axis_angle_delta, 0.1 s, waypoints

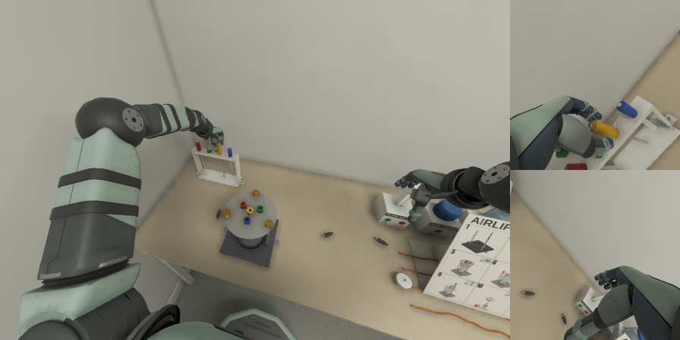R 455 -248 361, 1 0 -100, 100 0 1, 81, tips 13 -10 103, 18 89 104, 3 90 105, -11 90 102. L 669 339 219, 0 1 -100, -100 1 0, 32, tips 12 -17 105, 20 -62 106, 5 -61 105, -8 -34 56. Base. Camera 131 22 717, 65 19 -73, 28 -96 0

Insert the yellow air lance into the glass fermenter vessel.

right position: 0.0 0.0 0.0; rotation: -0.80 0.03 -0.60 0.4
left position: 0.0 0.0 0.1; rotation: 0.15 -0.21 -0.97 0.4; gripper: 3.0; thumb: 0.0 -0.2 0.0; index: 0.0 0.2 0.0; middle: 0.0 0.0 0.0; ring: 0.0 0.0 0.0
base: 0.0 0.0 0.0
